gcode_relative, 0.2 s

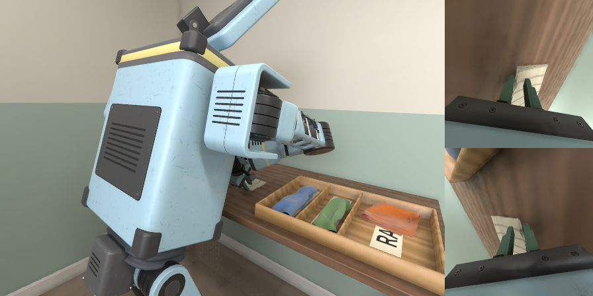R 389 -8 871, 66 2 -75, -75 -1 -66, 21. L 382 230 873, 64 0 -76, 76 1 64, 21. Base. Camera -370 -511 1246, 74 64 -22, 66 -75 2

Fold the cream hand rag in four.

T1 G91 G1 X-5.2 Y0.0 Z1.6 A0.0 B1.2 C-0.1 S20.6
T2 G91 G1 X-5.0 Y-0.7 Z1.0 A0.0 B1.8 C0.0 S20.9
